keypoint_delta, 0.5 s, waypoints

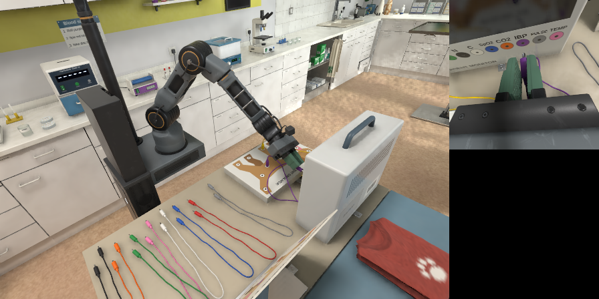R 211 534 628, 52 53 -67, -79 -1 -62, 11. Base. Camera 699, -5 58 81, 100 8 0

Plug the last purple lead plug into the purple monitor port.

R522549472497499498516499511 B500500500
